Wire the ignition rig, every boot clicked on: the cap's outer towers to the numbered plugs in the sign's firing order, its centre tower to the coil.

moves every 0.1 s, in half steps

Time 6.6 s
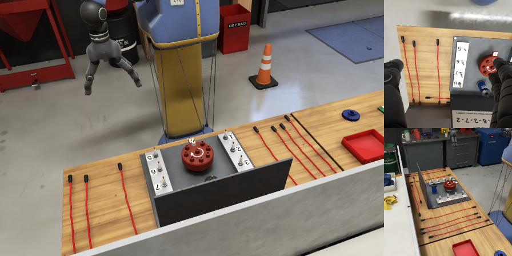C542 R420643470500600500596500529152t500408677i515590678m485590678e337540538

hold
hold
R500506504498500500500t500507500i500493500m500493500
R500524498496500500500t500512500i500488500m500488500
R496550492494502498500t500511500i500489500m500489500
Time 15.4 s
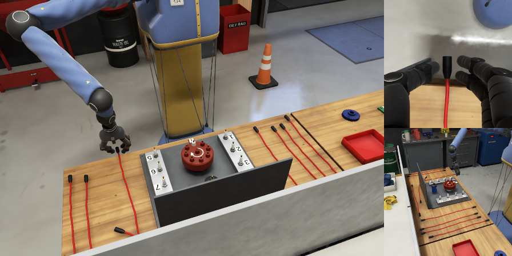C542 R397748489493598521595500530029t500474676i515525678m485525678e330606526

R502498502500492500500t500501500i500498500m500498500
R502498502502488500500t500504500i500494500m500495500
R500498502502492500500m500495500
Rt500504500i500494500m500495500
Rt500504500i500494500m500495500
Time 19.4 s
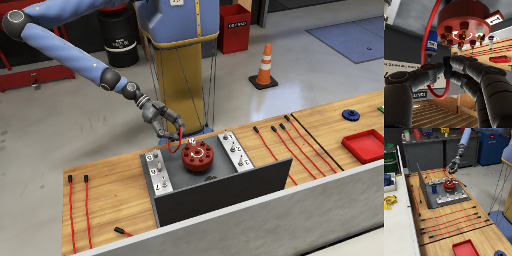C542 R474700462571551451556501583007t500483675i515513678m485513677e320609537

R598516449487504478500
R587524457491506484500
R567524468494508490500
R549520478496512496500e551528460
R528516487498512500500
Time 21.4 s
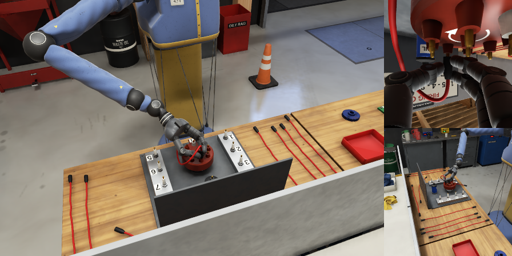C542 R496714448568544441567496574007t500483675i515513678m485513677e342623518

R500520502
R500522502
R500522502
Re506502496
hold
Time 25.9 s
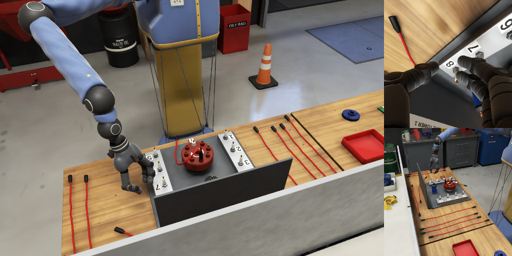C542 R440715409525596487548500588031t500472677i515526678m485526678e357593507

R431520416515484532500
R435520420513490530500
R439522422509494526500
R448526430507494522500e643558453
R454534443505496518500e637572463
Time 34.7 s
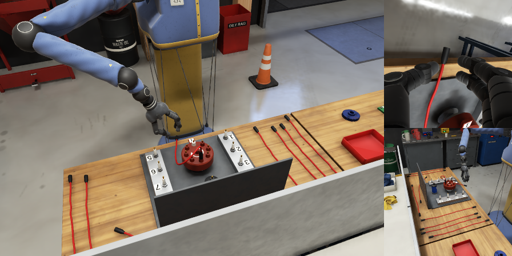C542 R463736507541591506584460537030t500473676i515526678m485526678e331617526

R514516508497508522500
R520526509493512532500e584502431
R522530509493514538500e609502418
R520532507493514538500e619504420
R516532507493510528500
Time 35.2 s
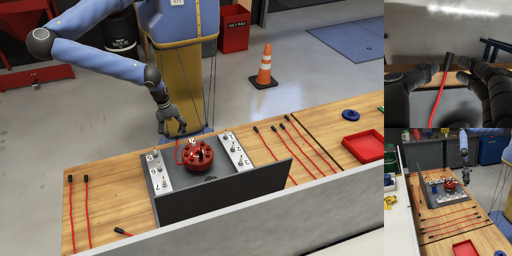C542 R467743508515599499595486529030t500473676i515526678m485526678e354618509

R510528504495506516500
R502522504
R498518502
R498520500m500501503
R498518500
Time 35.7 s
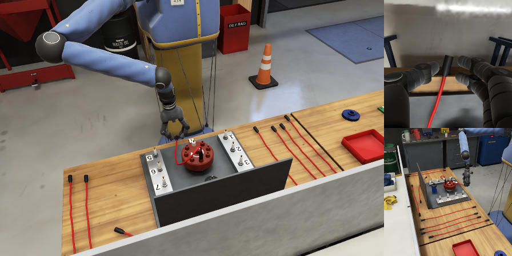C542 R468747509510599496596492527030t500473676i515526678m485525675e361620506

Rm500502505
R498516500502502506500
Rm500503505
R498518500i500499500m500505505
Rt500505500i500495500m500500503
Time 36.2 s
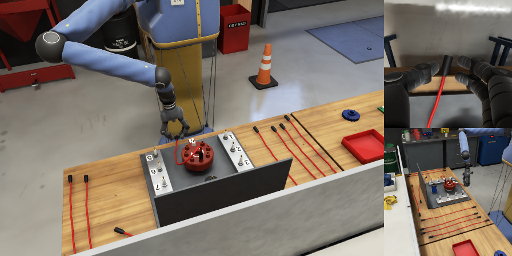C542 R469747509510599495596491527029t500473676i515525678m485524676e361620506

hold
Rt500505500i500494500m500499502
Rt500505500i500494500
Rt500505500i500494499
Rt500505500i500494500m500505503
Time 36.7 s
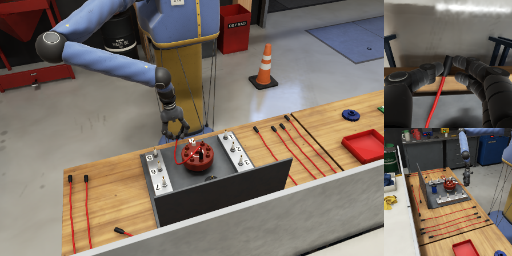C542 R469747509510599495596491527016t500481676i515516678m485524675e361620506

Rt500505500i500495500
Rt500499500i500495500m500505503
Ri500495500m500506503
Rt500501500i500499500
Rt500516494i500490495m500495501
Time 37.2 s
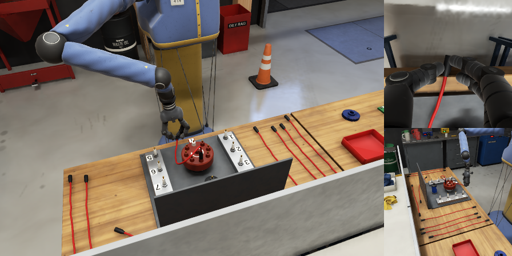C542 R468747509510599495596491526013t500483677i515511678m485526674e361620506

Rt500529486i500480490m500484498
Rt500527485i500480489m500483497
Rt500519489i500481490
Rt500515492i500478489m500490499
Rt500516492i500476489m500491500
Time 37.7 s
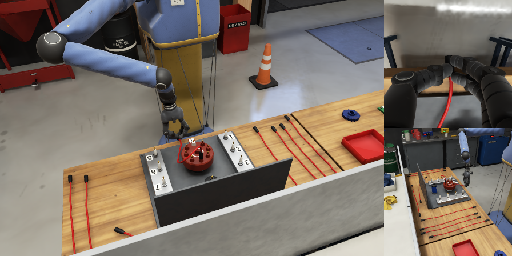C542 R469747509509599496596492526000t500496671i515513679m485517672e361620505

Ri500476488m500490499
Rt500517491i500475488m500489499
Rt500518490i500473487m500488498
Rt500519489
R496510500t500520488i500472486m500487497
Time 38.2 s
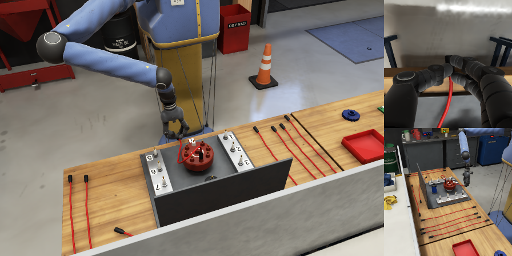C542 R469747509509599495596492526000t500497672i515513679m485517673e362620505

R496504502502500504500t500521487i500471485m500486497
R490492500502496504500
R480476495500488502500t500522486i500469484m500484495
R463452485496476500500t500519488i500473486
R447434478494462500500t500515492i500478489m500489496e431452534
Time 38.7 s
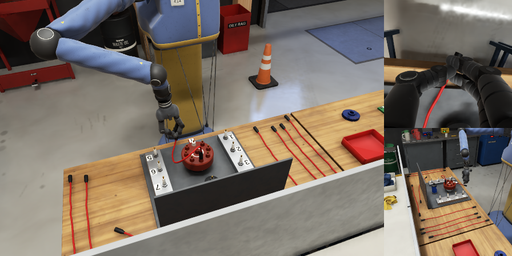C542 R462740506509599495592493539000t500503669i515505676m485511673e356617508

R437426462492450496500t500516491i500477488m500489496e414444551
R430426444488444492500t500491508i500498502m500505505
R434430428482444487500t500489507i500501501m500504504
R445438422479452483500i500501500m500502503
R472464453488474488500m500498501
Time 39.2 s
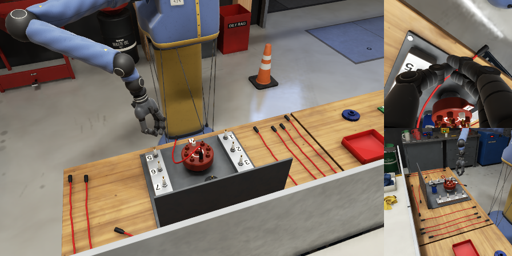C542 R445722489523597488563494577000t500495675i515507679m485515678e330605526

R494490486m500496500
Rm500496501
Rm500496500
Rm500495500
Rt500508496i500493497m500493497
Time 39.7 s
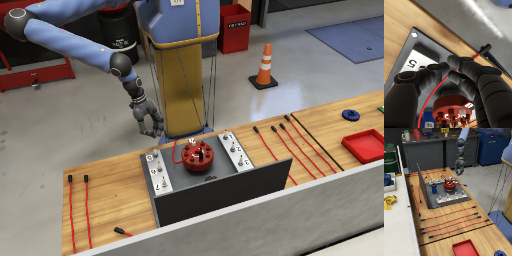C542 R446722488524596488563494578000t500492676i515507678m485509678e328605528

R500498504502500498500i500494497m500495497
R502502508504504496500t500497499i500503499m500505499
R504508514508508490500t500484501i500515500m500515501
R507518524513514482500t500479502i500519501m500517502
R513526534521520471500t500483501
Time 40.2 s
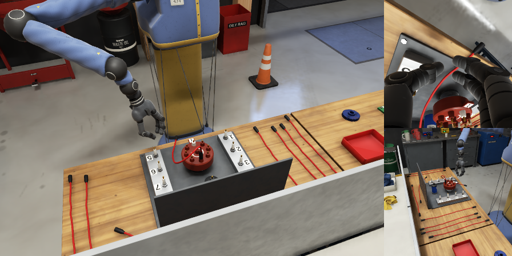C542 R447726492533594494567481572020t500478677i515520678m485521678e324607532

R521532543527530465500
R528534545533536461500m500503500
R528534545535536457500
R525532541533532457500
R521532535531526461500e477528535
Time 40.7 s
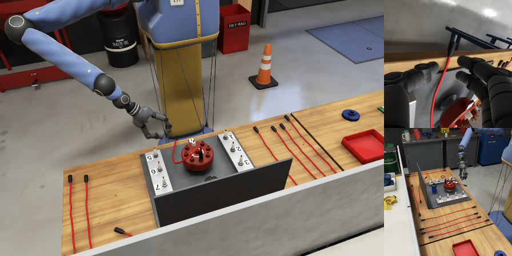C542 R454735503564577506570439538030t500473676i515525678m485526678e315616544

R519532527527518465500e489526520
R519532521519510471500e498528508
R523534515511506480500
R526534509
R528528507502502496500
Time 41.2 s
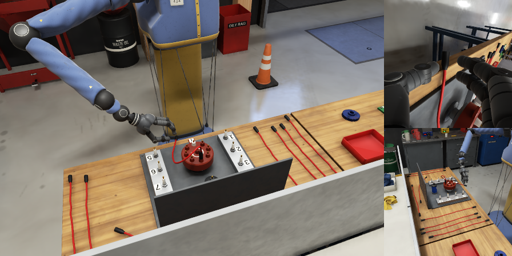C542 R460744507577563510560423524030t500473676i515525678m485526678e316624544

R526524507
R520518505
R518514505
R514510504
R508504504
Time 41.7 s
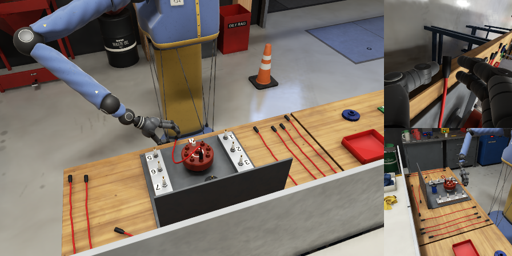C542 R465749508578562510559423524030t500473676i515525678m485526678e320628541

R504500502
hold
hold
R502502504t500503500i500496500m500496500
R504504504t500504500i500494500m500495500
Rt500504500m500495500
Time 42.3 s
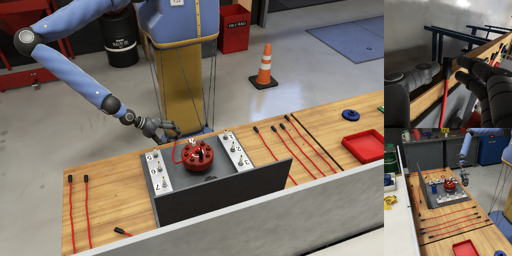C542 R466750508577563510559423524025t500475676i515522678m485523678e320629540

R502500502t500504500i500494500m500495500
Rt500504500i500494500m500495500
Rt500504501i500494500m500495500
Rt500504501i500494500m500494500
Rt500499500i500499500m500494500
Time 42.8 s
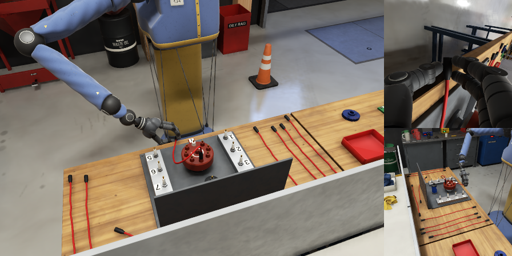C542 R466750508577563509559423524013t500480677i515515679m485516678e321629540

Rt500499499m500494499
Rt500510496i500493497m500495497
Rt500525490i500482492m500485493
Rt500534483i500474488m500477489
Ri500474487m500476488
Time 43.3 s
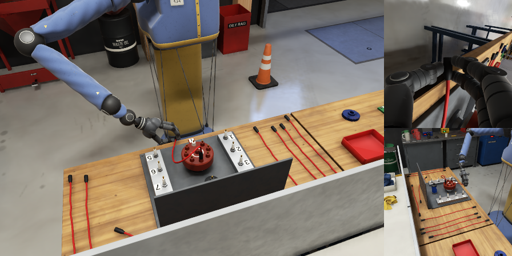C542 R466750508577563509559423524008t500483676i515514678m485514678e321629540

Rt500531483i500473487m500475488
Rt500531483i500472486
Rt500532483i500471486m500474487
R500492504t500532482i500471485m500473486
R500486504t500533482i500470485
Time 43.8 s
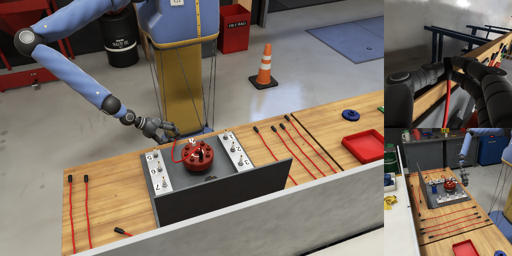C542 R466750508577563510559423524007t500484676i515514678m485513678e320629540

R492476502500502502500t500533481m500472486
R480466501502504506500
R462452495504510514500
R447442486503514520500i500469484
R437436474499508522500e465444533
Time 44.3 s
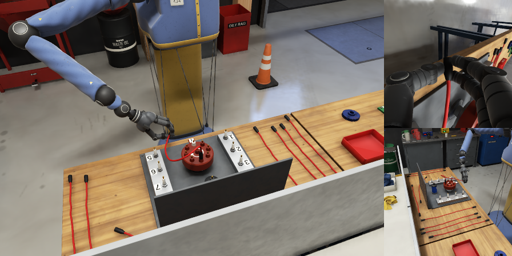C542 R457740506572569505568428518007t500484675i515514678m485513678e314621546

R437434462493500520500
R446432446482484515500
R460430433470466507500
R473430421462450497500
R485430414456440489500
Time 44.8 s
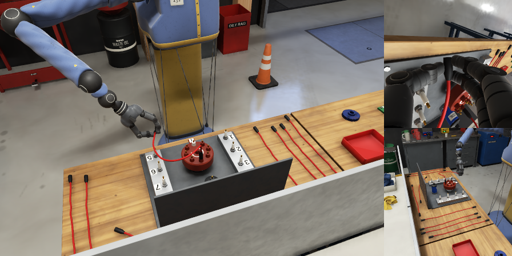C542 R444722491565576504567441546007t500484675i515514678m485513678e310611550

R491432414453438484500
R495440414455442479500e521484467
R501456416455452477500
R511472418455464475500
R518494427455478475500
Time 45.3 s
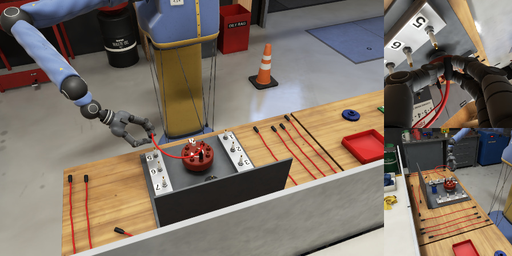C542 R443709467576565508523463590007t500484675i515514678m485513678e315609543

R524508433459488475500
R524516443465494475500
R526518451471496475500
R523516461477498477500
R517512469483498483500
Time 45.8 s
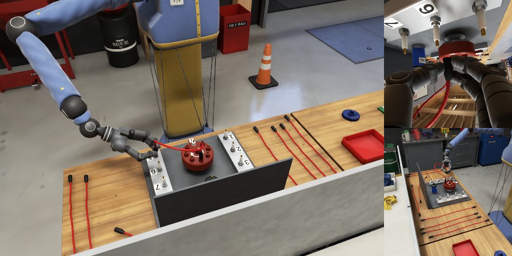C542 R450712451588548498509488599007t500484675i515514678m485513678e319617539

R511508482490500488500e514518488
R508502492494500492500
R504500500
R504498502498502498500
hold
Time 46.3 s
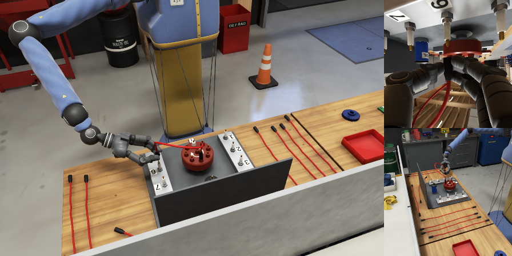C542 R451714447591542496508493599007t500484675i515514678m485513678e321619537

hold
hold
hold
R500500502t500532482i500468483m500472485
R500504502
R502512502500500502500
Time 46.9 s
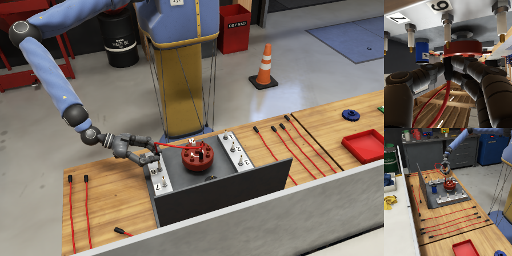C542 R451715447591542496508493599007t500484675i515514678m485513677e321620537

R502516502
R502518502
R500518502
R500516502
R502516504
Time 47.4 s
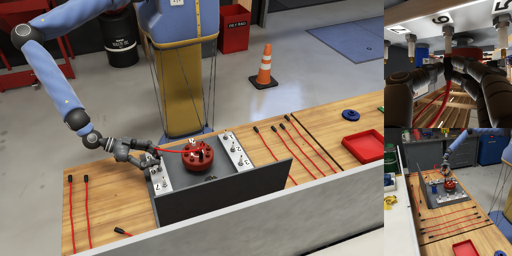C542 R451720447591542496508493599007t500484675i515514678m485513677e323622536

R500518504
R500520502
R500520502
R500514502
R500514502502500502500t500534481i500470485m500473487
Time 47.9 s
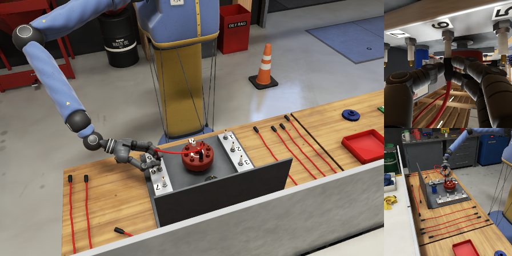C542 R451722447591542496508493599007t500484675i515514678m485513677e324623535

hold
hold
R500502504
R500492504
R500492504
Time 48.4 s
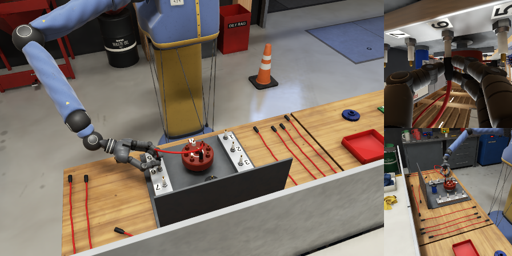C542 R451722447590543496508492599007t500484675i515514678m485514678e323623535

R500492504
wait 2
Rt500518492i500484494m500485494
Rt500501500i500499500m500499500
Rt500499500i500501500m500501500
Rt500498500i500502500m500502500
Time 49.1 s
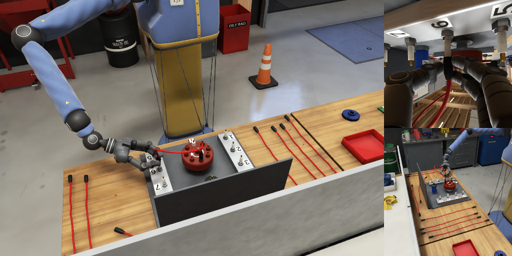C542 R451722447590543496508492599011t500482676i515516679m485515678e323623536

Rt500497499i500503499m500503499
Rt500493499i500509499m500508499
Rt500492500i500508499m500508500
Rt500496501i500505500
hold
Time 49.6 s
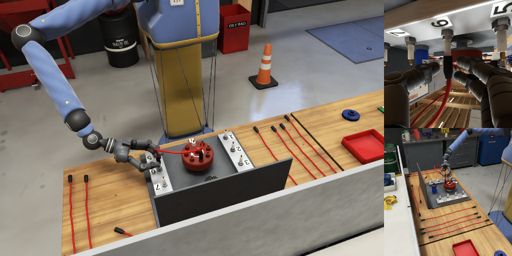C542 R451721447590543496508492599027t500474676i515524678m485523678e323623536

hold
R500496502
R498494502
R492492502
R484488503
R472482503
